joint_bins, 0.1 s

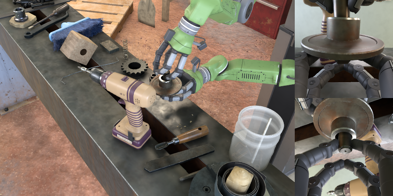R joints -26 -9 73 58 120 123 79, 577 -42 1058, 46 -10 -88, 20 98 -1, 13, tips 19 -12 146, 18 17 146, -18 5 145, -18 -5 145. L joints -49 -9 24 68 -80 -65 -153, 564 -41 972, 99 10 3, 10 -99 -1, 12, tips 19 12 146, 18 -17 145, -18 -5 145, -18 5 145. Torso joints 770. Camera 994 608 1627, -37 -65 -66, -87 49 0

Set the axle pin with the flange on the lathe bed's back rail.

128 128 128 128 128 128 128 0 128 128 128 128 128 128 128 128 128 128 128 128 128 128 128 128 128 128 128 0 128 135 131 128 118 132 128 118 133 128 138 133 128
